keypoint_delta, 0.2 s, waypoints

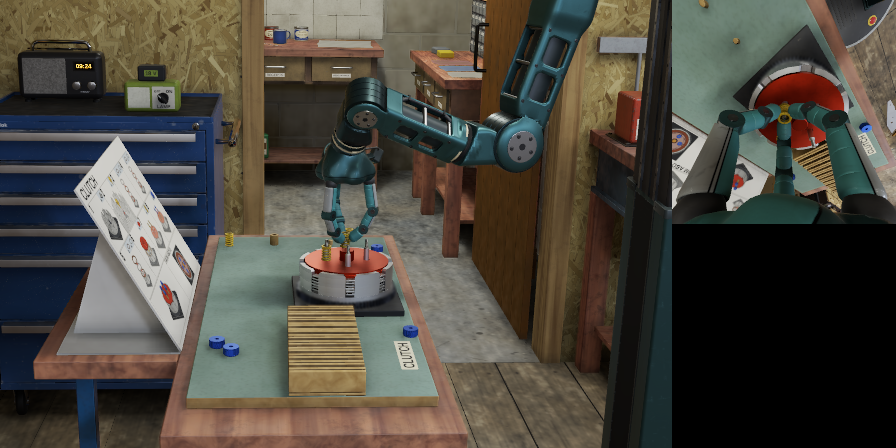R 23 474 1612, 0 100 0, 41 0 -91, 11, tips 0 -14 152, 13 7 152, -11 7 152. Base. Camera 597, 0 27 96, 100 -2 0

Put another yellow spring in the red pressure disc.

R500509500504500490495500510t500510495i488491493m512492493 B500500500
